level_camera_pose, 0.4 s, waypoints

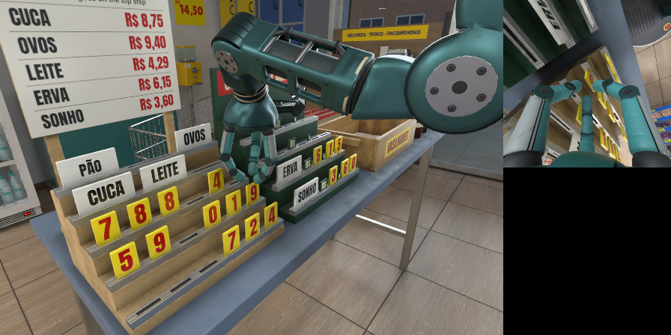R -10 228 526, -5 100 5, -23 3 -97, 20, tips 0 -18 152, 16 9 152, -16 9 152. Camera 354, -1 38 92, 100 3 0
R498557382495600505477503403020t500500500i500500500m500500500

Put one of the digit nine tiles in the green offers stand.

R497562381495600504478503403020m499500500
